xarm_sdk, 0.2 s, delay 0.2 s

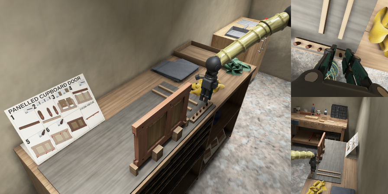R 744 -329 94, 3 -1 -100, -33 -94 0, 28. Base. Camera 680 794 918, 30 -73 -61, -93 -38 0
arm.set_servo_cartesian([744.3, -329.0, 93.6, 179.8, -1.6, -19.3])
arm.set_gripper_position(210)
base.move(0.0, 0.0, 0.0)

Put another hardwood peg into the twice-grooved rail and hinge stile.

arm.set_servo_cartesian([741.7, -336.9, 81.8, 180.2, 0.0, -19.1])
